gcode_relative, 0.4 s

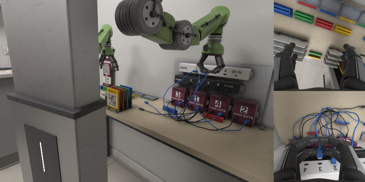R 467 -339 247, 2 4 -100, 26 97 4, 0, tips 19 -6 128, 18 3 129, -18 14 130, -18 -14 130. L 559 342 208, 2 1 -100, 1 -100 -1, 126, tips 18 74 147, 18 -74 147, -18 -74 147, -18 74 147. Base. Camera -404 -408 367, 85 45 -26, 47 -88 2

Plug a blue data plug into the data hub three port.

T1 G91 G1 X25.7 Y-6.3 Z-10.3 A1.0 B-0.2 C0.5 S0.0
T2 G91 G1 X0.5 Y-0.4 Z-0.2
